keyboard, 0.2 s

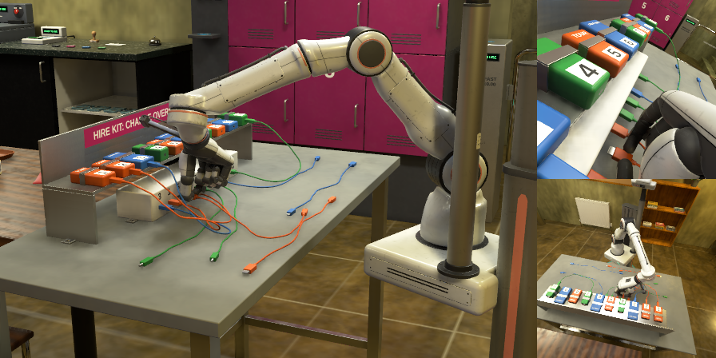R -187 553 1744, -17 98 8, 39 0 92, 2, tips 24 50 155, 26 82 157, 9 64 89, -14 61 80, -31 59 72. Base. Camera 1401, 0 28 96, 100 0 0

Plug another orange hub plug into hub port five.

> a6 f1 w2 k2 e3 l2 x2
